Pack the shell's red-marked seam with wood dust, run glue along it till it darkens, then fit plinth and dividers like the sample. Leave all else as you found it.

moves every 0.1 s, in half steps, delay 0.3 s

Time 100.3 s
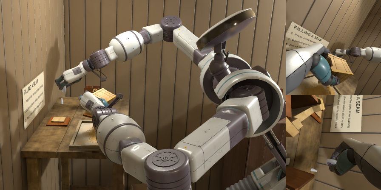C516 R400618704445561557430503429011t521539653i530573654m506567654e541541743 L458613614521530593588536469069t520489653i530401654m507400655e517609453

R532428428545486524500 L518448501520506551500e495498505
R533440422549486527500 L516448500522502551500e494520509
R531448421549484527500 L514450502523498552500t505459493e493534513
R530452425548482529500 L514450504524496550500e493540513
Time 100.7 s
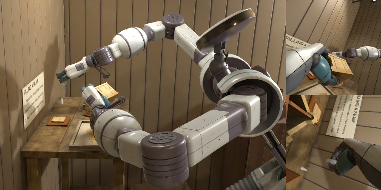C516 R404604694434540563435511425011t521539653i530573654m506567654e543537742 L459604614516527595572563470069t520489653i530401654m507400655e515599453

R532454426545482533500 L515448504526492548500e492544516
R532458426543482534500 L515448504527488546500e490548520
R530458427542482536500 L514450504529484545500e489552524
R529460429542480538500 L514452504530480543500e486552529
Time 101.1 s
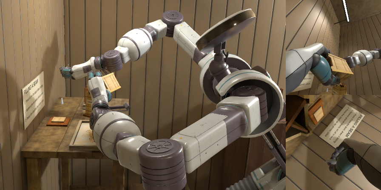C516 R410591678421501561441523423011t521539653i530573654m506567654e540534739 L462592615505514599543589485069t521489653i530401655m507400655e514607456

R529462431539480539500 L515452504530478541500e487560532
R529464431537478539500 L517452507531476539500e484560537
R527464429537476541500 L517450507531472537500
R525466430534474542500 L516452508532468533500
